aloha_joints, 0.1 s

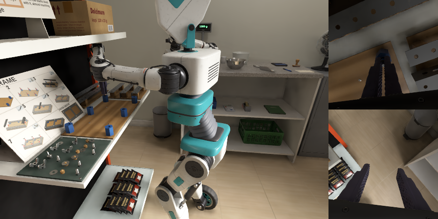R joints 116 80 -85 137 -92 104 -100, 374 -354 132, 41 -20 -89, -44 -90 0, 58. L joints 94 14 -78 59 86 -103 52, 577 106 63, 0 0 -100, 14 -99 0, 6. Torso joints 315. Base. Camera -311 896 435, 46 -79 -40, -87 -50 -1
[1.633, 0.243, -1.365, 1.021, 1.507, -1.792, 0.916, 0.05, 2.022, 1.396, -1.484, 2.389, -1.600, 1.811, -1.752, 0.45, 0.315, 0.000, 0.000, 0.000]

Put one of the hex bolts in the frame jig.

[1.624, 0.245, -1.366, 1.026, 1.503, -1.785, 0.917, 0.00, 2.022, 1.396, -1.484, 2.389, -1.600, 1.811, -1.752, 0.45, 0.315, 0.000, 0.000, 0.000]
